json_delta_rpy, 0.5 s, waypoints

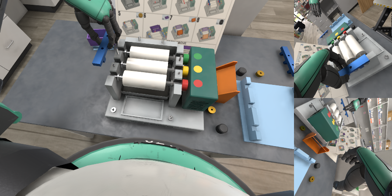R 403 -410 1061, 50 6 -86, 13 98 15, 67, tips 15 6 125, 21 87 126, 4 88 126, -13 88 122, -27 88 109. L 385 179 1028, 0 1 -100, 2 100 1, 17, tips 15 -30 124, 24 -62 125, 6 -62 125, -10 -42 56, -22 -42 51. Base. Head 9 60. Camera 106 10 1298, 41 8 -91, 15 -99 -2

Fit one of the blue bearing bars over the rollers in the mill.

{"right": {"position": {"x": 0.0, "y": -0.2, "z": 0.2}, "thumb": {"thumb_x": 0.1, "thumb_y": -0.2, "thumb_z": 0.0}, "index": {"index_x": 0.2, "index_y": 0.3, "index_z": 0.2}, "middle": {"middle_x": 0.0, "middle_y": -0.2, "middle_z": 0.0}, "ring": {"ring_x": 0.0, "ring_y": -0.2, "ring_z": 0.0}, "little": {"little_x": -0.3, "little_y": 1.2, "little_z": 0.0}}, "left": {"position": {"x": -11.0, "y": -21.3, "z": -12.1}, "rotation": {"roll": -0.2, "pitch": 0.3, "yaw": 0.7}, "grip": 0.02, "thumb": {"thumb_x": 1.9, "thumb_y": -21.2, "thumb_z": -7.3}, "index": {"index_x": -1.4, "index_y": 10.3, "index_z": -3.4}, "middle": {"middle_x": 0.4, "middle_y": 9.5, "middle_z": -3.4}, "ring": {"ring_x": -0.2, "ring_y": -0.3, "ring_z": -0.4}, "little": {"little_x": 0.8, "little_y": 0.8, "little_z": 0.8}}}
